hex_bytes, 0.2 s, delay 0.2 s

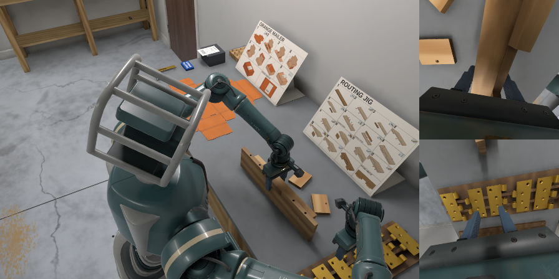R 380 917 455, 1 100 -1, 86 0 51, 40. L 229 1002 777, 0 100 -1, -86 0 -51, 58. Base. Camera 1064, -2 70 72, 100 2 0

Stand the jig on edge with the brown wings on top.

800800800800800800A38808804611800800800D64800800800
